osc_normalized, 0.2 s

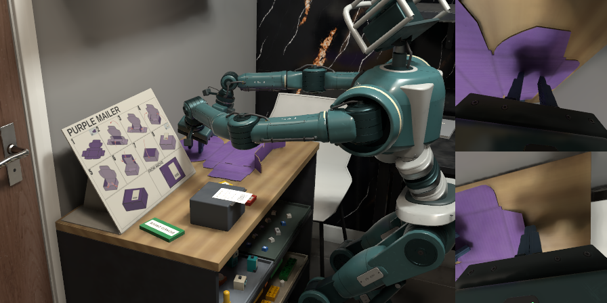R 693 -104 798, 24 12 -96, 16 -98 -9, 0. L 672 62 803, 30 -43 -85, 95 13 27, 30. Base. Camera -314 1514 1489, 47 -80 -37, -86 -51 -1

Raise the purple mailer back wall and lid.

[-0.001, 0.022, 0.034, 0.151, 0.015, 0.038, 0.91, 0.000, 0.000, 0.000, 0.000, 0.000, 0.000, 0.46, 0.000, 0.000, 0.000]
